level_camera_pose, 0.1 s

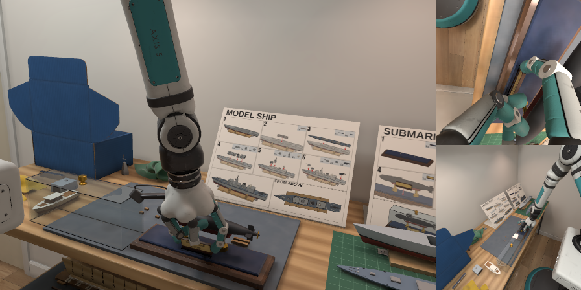R -30 364 573, 12 98 16, 85 -19 50, 107, tips 0 28 100, 41 -15 149, 67 92 132, -25 33 149, 15 5 117. Camera 421, 1 26 97, 100 -5 0
R492591393512598516585481550107t500500500i500500500m500500500r500500500l500500500

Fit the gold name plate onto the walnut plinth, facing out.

R492591393512598516585481550092i493504499r505494499l500500499
